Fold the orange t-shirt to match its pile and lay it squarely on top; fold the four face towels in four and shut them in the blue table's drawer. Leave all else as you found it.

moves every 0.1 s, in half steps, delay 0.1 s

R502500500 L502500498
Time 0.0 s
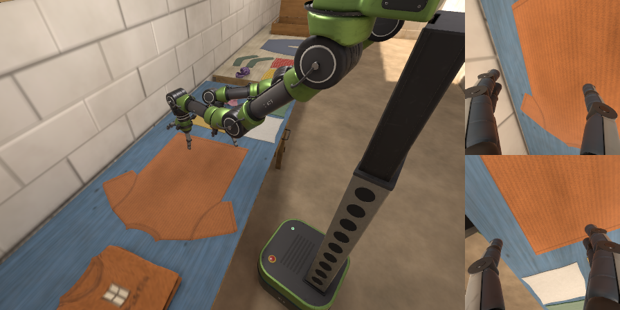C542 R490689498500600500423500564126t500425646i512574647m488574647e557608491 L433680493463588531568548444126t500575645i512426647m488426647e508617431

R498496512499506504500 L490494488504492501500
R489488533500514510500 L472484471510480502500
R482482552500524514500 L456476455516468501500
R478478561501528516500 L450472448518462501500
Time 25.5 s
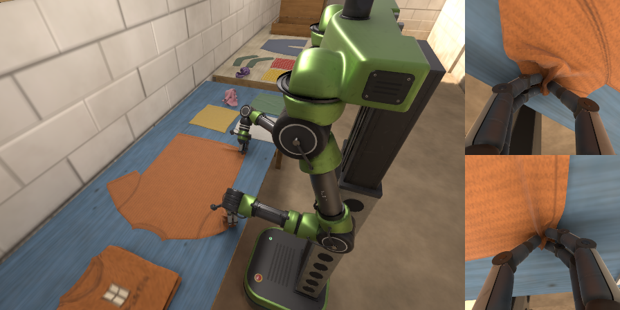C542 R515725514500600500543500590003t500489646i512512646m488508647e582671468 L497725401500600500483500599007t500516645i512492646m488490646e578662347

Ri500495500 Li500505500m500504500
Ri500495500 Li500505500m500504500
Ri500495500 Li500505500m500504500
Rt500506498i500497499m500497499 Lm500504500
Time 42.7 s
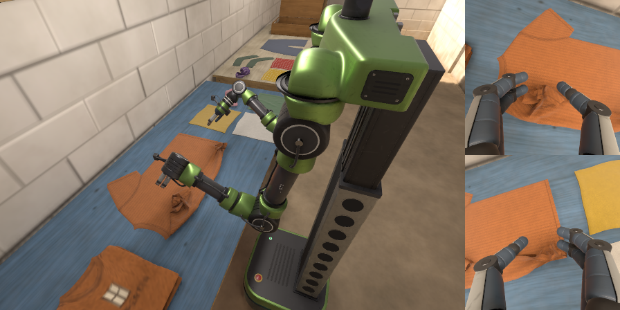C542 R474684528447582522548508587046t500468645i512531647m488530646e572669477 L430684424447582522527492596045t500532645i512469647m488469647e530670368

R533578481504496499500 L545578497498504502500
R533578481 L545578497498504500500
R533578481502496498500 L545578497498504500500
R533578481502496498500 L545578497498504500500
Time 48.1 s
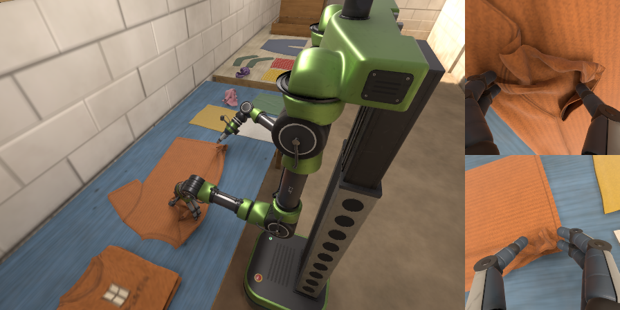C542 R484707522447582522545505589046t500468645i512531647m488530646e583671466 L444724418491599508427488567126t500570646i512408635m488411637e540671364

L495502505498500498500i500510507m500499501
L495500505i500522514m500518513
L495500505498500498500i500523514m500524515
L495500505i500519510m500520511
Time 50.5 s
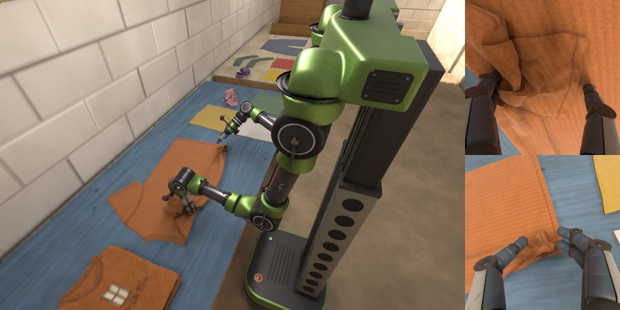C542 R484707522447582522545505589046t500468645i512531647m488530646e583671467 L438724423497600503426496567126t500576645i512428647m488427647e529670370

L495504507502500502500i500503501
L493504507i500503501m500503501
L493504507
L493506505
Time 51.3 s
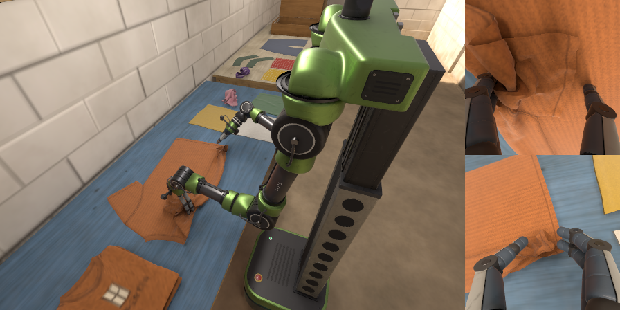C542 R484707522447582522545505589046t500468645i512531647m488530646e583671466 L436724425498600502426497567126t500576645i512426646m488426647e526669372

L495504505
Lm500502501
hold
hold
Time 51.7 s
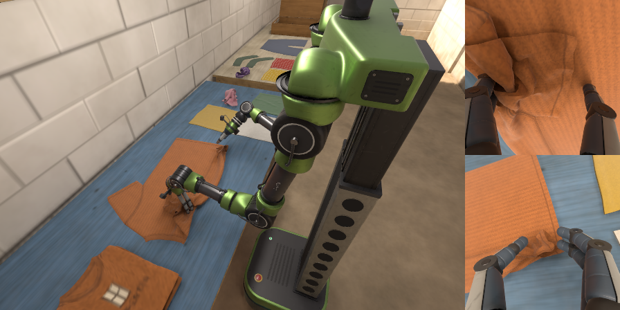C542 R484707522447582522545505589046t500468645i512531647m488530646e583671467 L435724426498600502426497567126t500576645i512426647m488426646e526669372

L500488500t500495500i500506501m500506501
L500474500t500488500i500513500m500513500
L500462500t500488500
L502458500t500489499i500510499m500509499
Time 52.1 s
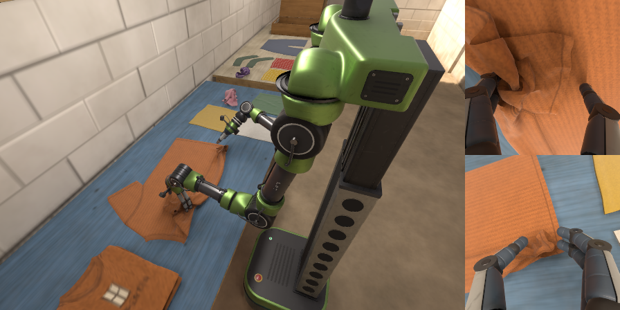C542 R483707522447582522545505589046t500468645i512531647m488530646e583671467 L435721426497600503426496567111t500565646i512437647m488437647e526669372

L502456500t500494501i500503501m500503501
L502456500t500498500i500502500m500502500
L500458498t500494501i500505501m500505501
L500456498500502502500t500486501i500511501m500511501
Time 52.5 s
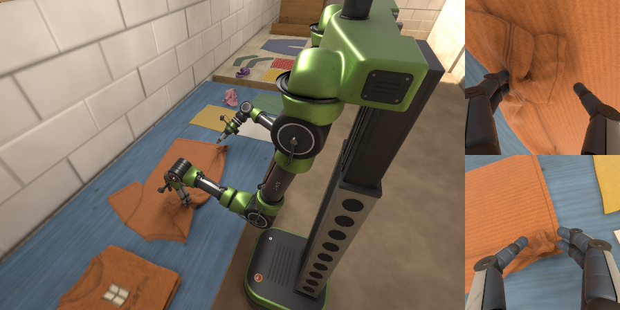C542 R484707522447582522545505589046t500468645i512531647m488530646e583671467 L435713426497600503426496567100t500559646i512442647m488442647e525669372

L502450498499514508500t500499500i500501500m500501500
L504442499499526516500t500505499i500497499m500497499
L506438499499534520500
L507434497501536522500
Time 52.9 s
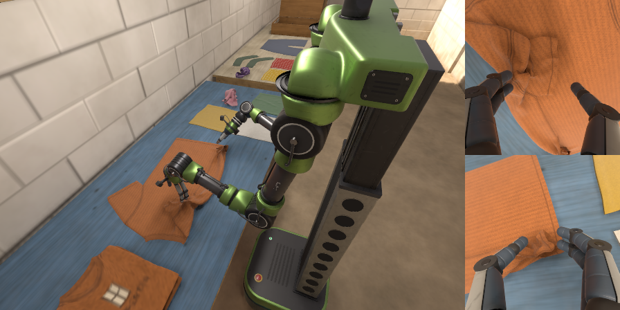C542 R483707522447582522545505589046t500468645i512531647m488530646e583671467 L435703426490599503435491576097t500558646i512443647m488443647e527669372

L507434497499538522500
L507436497498538524500
L507436497498538524500
L507436497500536524500
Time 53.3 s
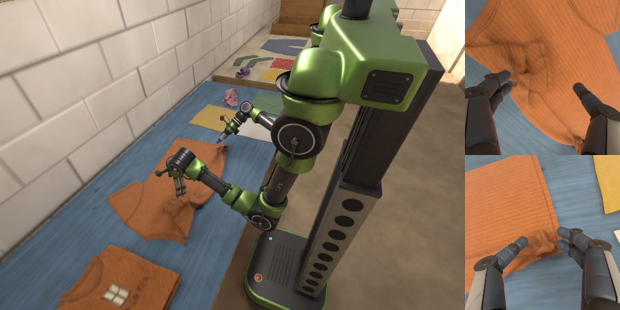C542 R484707522447582522545505589046t500468645i512531647m488530646e583671467 L436692426477597506456484588099t500559646i512442647m488442647e529670370

L505434497501536522500
L505436497499538522500
L505436497499538522500
L507440497499536522500
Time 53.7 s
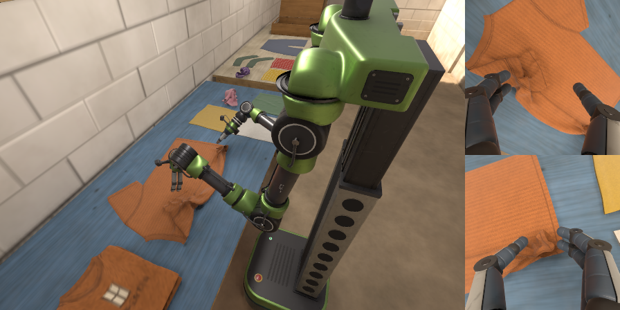C542 R484707522447582522545505589046t500468645i512531647m488530646e583671467 L436680426466593512479480596100t500559646i512442647m488442647e530670369

L505458497499524516500
L504478499
hold
hold
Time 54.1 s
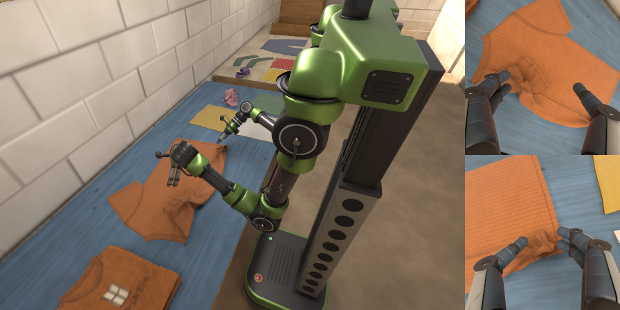C542 R484707522447582522545505589046t500468645i512531647m488530646e583671467 L437674425461591516491479597100t500559646i512442647m488442647e529670369

hold
R506506503495510491500t500496500i500504500m500505500 L495514495501494494500t500496500i500504500m500504500
R509510507489522482500t500488500i500512500m500513500 L489526492500488488500t500489500i500512500m500512500
R511512510485530477500 L483536489499482484500t500489500m500512500
R513512510485534477500m500508500 L483538489499480484500t500489500i500512500m500512500
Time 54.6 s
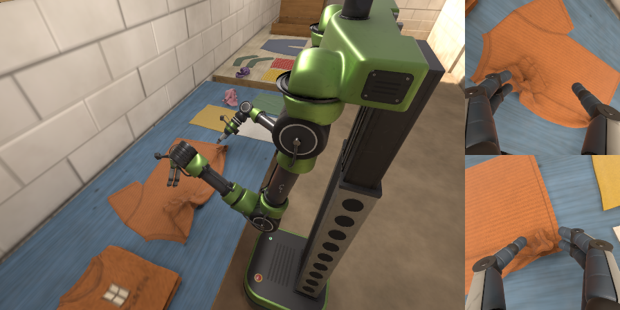C542 R485708523454586523552505585059t500461646i512537647m488538647e582671468 L436677425464592514486479597086t500552646i512449647m488449647e528670370

R513510508485536479500 L485538490498480486500t500489500i500512500m500512500
R513508508485536479500 L487538490498480486500t500489500i500512500m500512500
R511506506487536482500 L489536490498480486500t500488500i500512500m500512500
R510504504487536482500 L487536490500480486500t500488500i500510500m500510500
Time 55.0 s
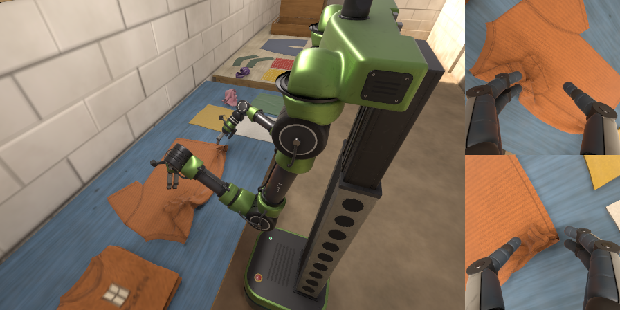C542 R487710525470593522569505572069t500456645i512542647m488543646e580671469 L433683423471595509473483595059t500539646i512463647m488463647e526669370

R508502503486538484500 L487536490500480486500t500493499i500505499m500505499
R506498501486538486500 L489536490500480486500t500497500i500503500m500503500
R504498501488538486500 L489534490498482488500t500494498i500505499m500505499
R502496498488538488500 L489534490498482488500t500487496i500510498m500510498
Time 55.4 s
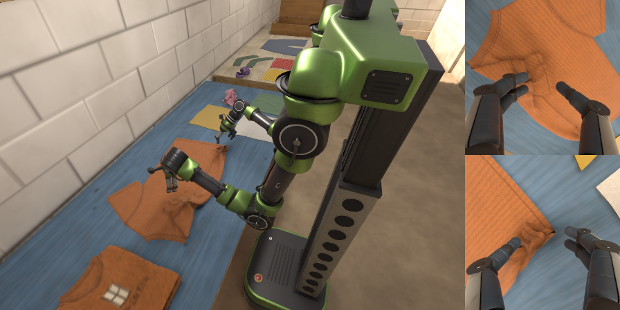C542 R488710525484597519584503554069t500456645i512542647m488543646e578670471 L431690421479598506460486591043t500530645i512470646m488471646e524669371

R500494498487540490500 L489534490498480488500t500497500i500502500m500502500
R498494498487540492500 L491534491500480488500t500504502i500498501m500498501
R497494495487540492500 L491534491500480488500
R495492495489540494500 L491534491500480488500t500504501
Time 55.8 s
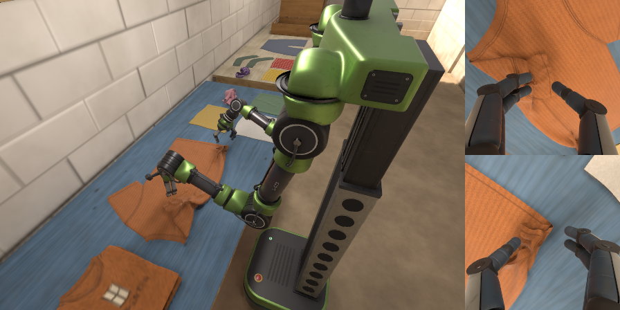C542 R488709525495599514594500533069t500456645i512542647m488543646e576670472 L429695420486599504449490585035t500526645i512474646m488474646e522668372

R493490495488540496500 L491532491498480490500
R491488494488540498500 L493532491498480490500i500499500m500499500
R487488492488540498500 L493532491498480490500
R485488492490540500500 L491530491500480490500
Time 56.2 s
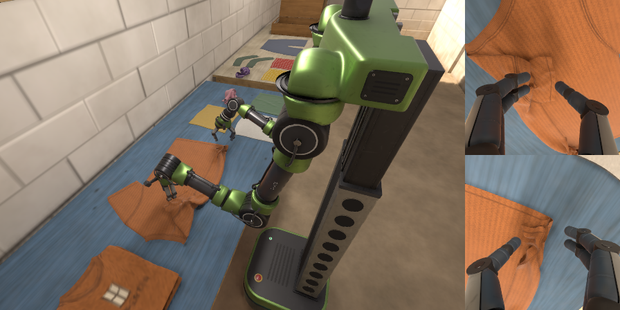C542 R487707524500600507600499509069t500456645i512542647m488543646e573670473 L428701418493600501439495579039t500529646i512472647m488472647e520668373

R483486491490540500500 L492532489500482490500
R481486493490538502500 L494530489500482490500
R487490494493528503500 L497522493
R494496497
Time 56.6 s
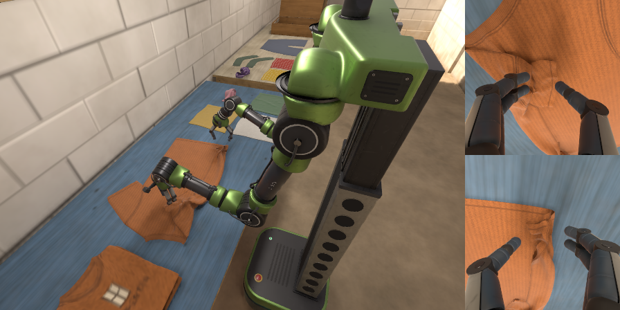C542 R484705522501600501599500486069t500456645i512542647m488543646e571670474 L426706416500600500430499571040t500529646i512472647m488472647e518667373

hold
L502500498
hold
hold
hold
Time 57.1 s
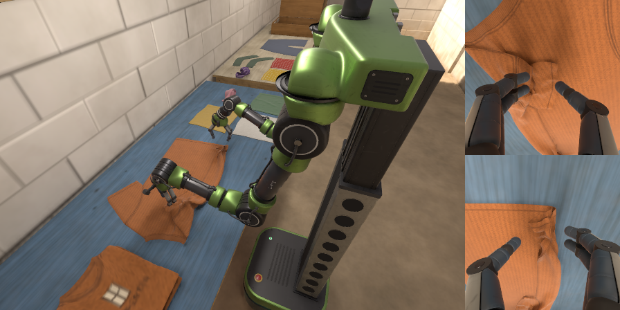C542 R483704522500600500598500482069t500456645i512542647m488543646e571670474 L426707416500600500429500570040t500529646i512472647m488472647e518667373

R509508497502500512500t500508500i500492500m500491500 L500510502500498500500t500498500i500501500m500501500
R515516494504500525500t500512500i500488500m500488500 L497518504t500493498i500505499m500505499
R521522493505500533500t500512500i500488500m500488500 L497524506t500498500i500502500m500502500
R523520494507500535500t500511500i500488500m500489500 L497526506500498500500t500494498i500505499m500505499
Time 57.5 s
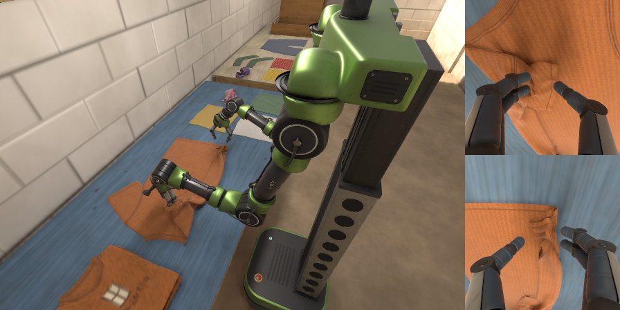C542 R485706522489599502598511482049t500466646i512533647m488533647e578671470 L425709417500600500428500570033t500525645i512475646m488475646e517667373

R523522494506500537500t500506499i500495499m500495499 L497526506t500501501i500500501m500500501
R523522494506500537500t500503500i500497500m500498500 L495528505500496500500
R522524491506500537500t500505499i500496499m500496499 L495526503t500503501
R521522493506500537500t500512497i500490498m500491498 L497526504
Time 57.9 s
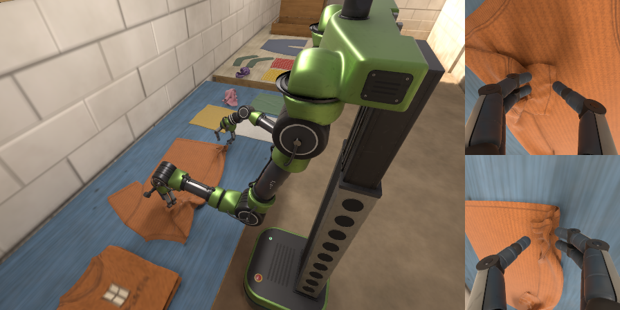C542 R488710521468594506593533483037t500473645i512527646m488527646e590671461 L424714418501600500427500568033t500525645i512475647m488475647e517667374

R521524493508500538500t500502500i500498500m500499500 L497526506500498502500
R521522495507500535500t500497501m500501501 L497526506
R512522498504500523500i500504501 L497524504
R502518500502500512500 L500520502
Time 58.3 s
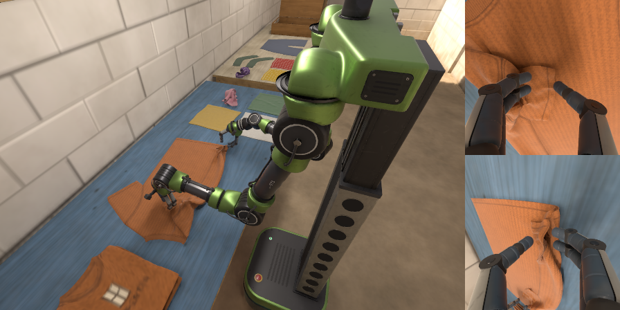C542 R490713520449586509584551485032t500475645i512524646m488525646e597669454 L424718419500600500426500568034t500526645i512475647m488475647e516667374

R491518503 L500518500
R490518502 L502518500
R489518504 L502518500
R491516503 L502516500
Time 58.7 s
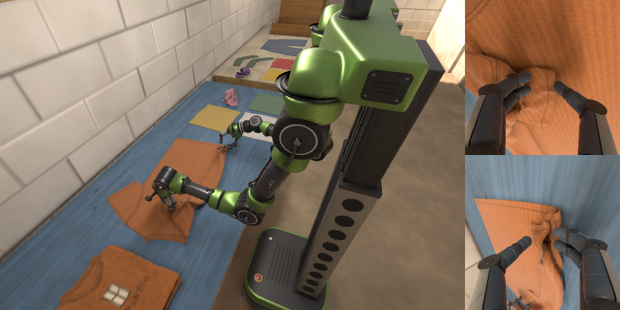C542 R489716521448585509584553485034t500474645i512525646m488525646e596669455 L424721419500600500426500568034t500526645i512475647m488475647e516667374

R489516504 L502516500
R489516504 L500516498
R489516504 L500516498
R491516505 L500516498
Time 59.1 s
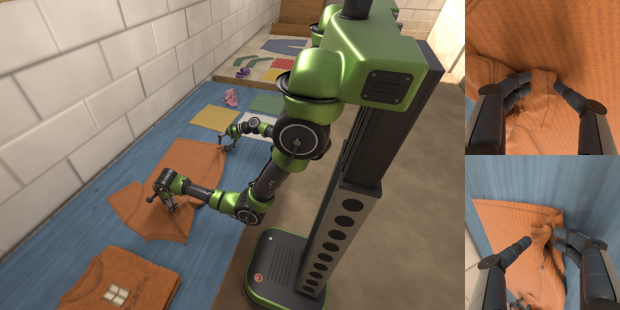C542 R487718521448585509584553485034t500474645i512525646m488525646e594670457 L423724419500600500426500568034t500526645i512475647m488475647e516667374

hold
hold
Li500500499m500500499
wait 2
L502504500
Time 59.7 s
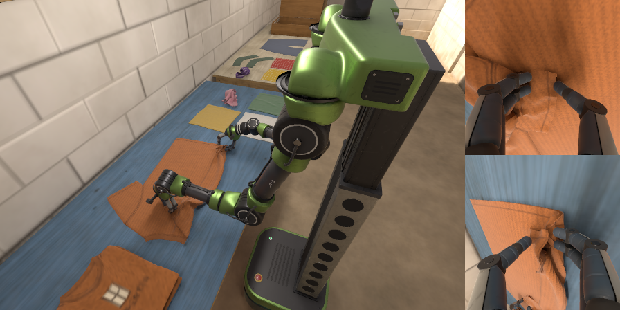C542 R486720522448585509584553485034t500474645i512525646m488525646e593670457 L423725419500600500426500568034t500526645i512475646m488475646e516667374

Rt500504500i500496500m500496500 Lt500496500i500503500m500503500
Lt500495500i500504501m500504501
Rt500505500i500496500m500495500 Lt500495500
Rt500504500i500496500m500495500 Lt500495500i500504500m500504500
Rt500504500i500496500m500496500 Lt500495500i500505500m500505500
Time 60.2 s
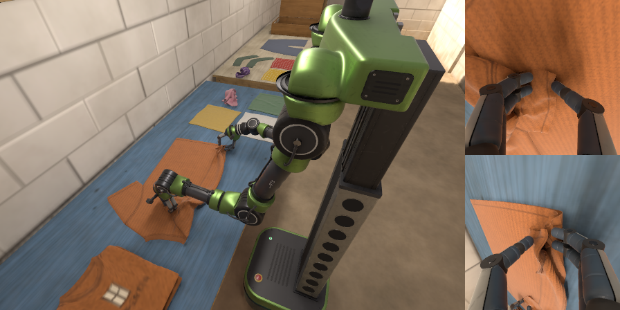C542 R486720522448585509584553485025t500479645i512521646m488521646e593670457 L424725419500600500426500568027t500521645i512478647m488478647e516667374

Rt500504500i500496500m500495500 Lt500495500i500505500m500505500
Rt500504500i500496500m500495500 Lt500495500i500505500m500505500
Rt500504500i500496500m500495500 Lt500495500i500505500m500505500
Rt500504500i500496500m500495500 Lt500495500i500505500m500505500
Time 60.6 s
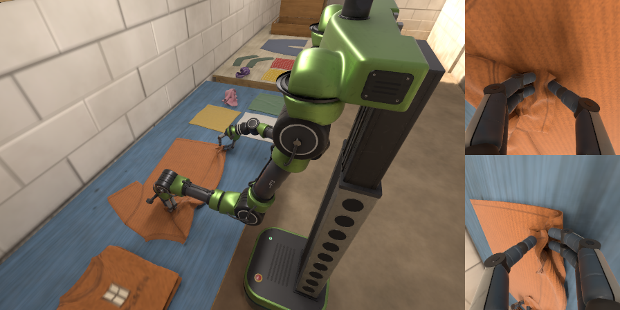C542 R486720522448585509584553485015t500483645i512516646m488515646e594670457 L424725419500600500426500568016t500516646i512483647m488482647e516667374

Rt500504500i500496500m500495500 Lt500495500i500505500m500505500
Rt500504500i500496500m500495500 Lt500495500i500505500m500506500
Rt500504500i500495500m500495500 Lt500495500i500506500m500506500
Rt500505500i500495500m500495500 Lt500494500i500506500m500506500
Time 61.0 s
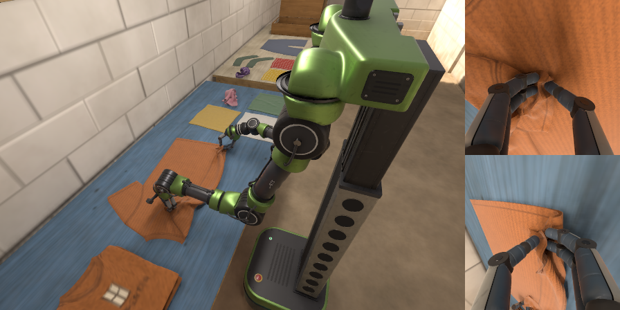C542 R486720522448585509584553485006t500488645i512512646m488510647e594670457 L424724419500600500426500568006t500510646i512487647m488487647e516667374

Rt500505500i500495500m500495500 Lt500494500i500506500m500506500
Rt500505500i500495500m500495500 Lt500493499i500506499m500507499
Rt500505500i500495500m500495500 Lt500495499i500507499m500505499
Rt500506500i500495500m500494499 Lt500498499i500508499m500503499
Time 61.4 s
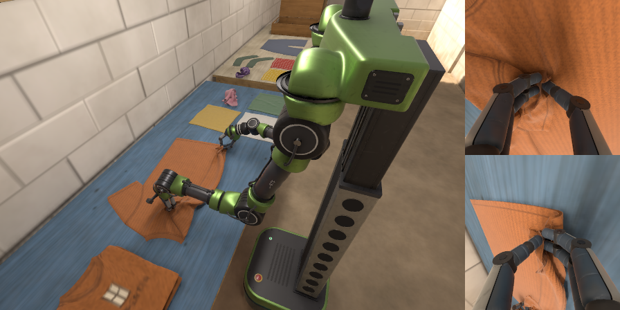C542 R486720522448585509584553485000t500492646i512507647m488506648e593670457 L424724419500600500426500568000t500507647i512491648m488489648e516667374

Rt500502500i500494500 Lt500493497i500505498m500506498
Rt500506497i500496498 Lt500488495i500508496m500510496
Rt500511495i500492496m500490496 Lt500484493i500510495m500513495
Rt500515493i500489495m500487495 Lt500485493
Rt500515493m500487494
Ri500489495
hold
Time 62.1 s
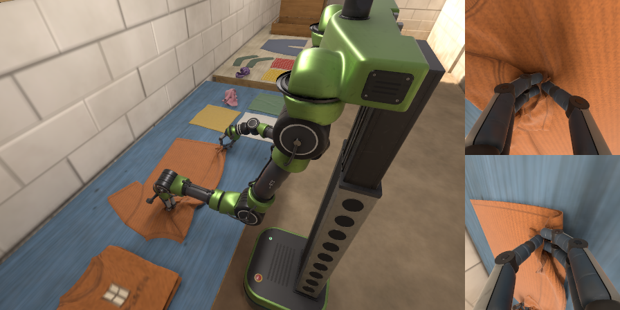C542 R486720522448585509584553485000t500493647i512505648m488504648e593670457 L424724419500600500427500568000t500506647i512492648m488490648e516667374

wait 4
R502496498499500494500 L507490497
R507488497498500488500 L513474494
R509482497499500484500 L517462493
R512480498499500484500 L521456493
R512482498498500488500 L525458494
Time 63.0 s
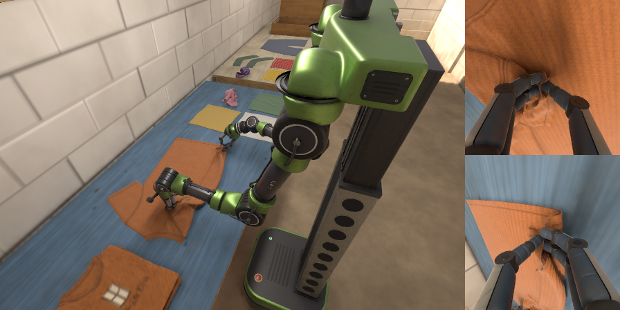C542 R487718521454588508587547484000t500493647i512505648m488504648e593670458 L425720418500600500426500568000t500506647i512492648m488490648e519668373

R512486498498502490500 L530460492
R510488500497502491500 L534464489
R510488498499500492500 L536464489500502498500
R510488498499500492500 L536466487
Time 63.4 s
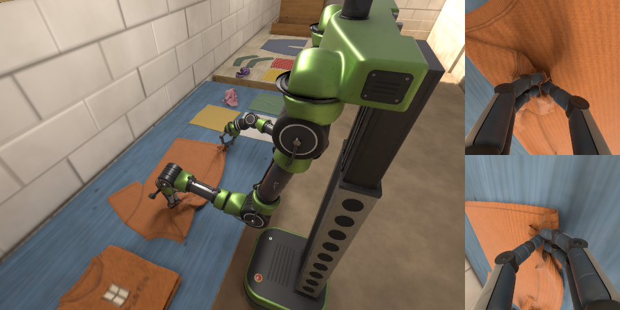C542 R489715521460591507590541483000t500493647i512505648m488504648e593670458 L430713417500600500426499568000t500506647i512492648m488490648e523669371

R510488498499500492500 L536466489
R510490498497500491500 L536466489500502500500
R510488498499500494500 L536466489
R510488498499500494500 L534466489500502500500
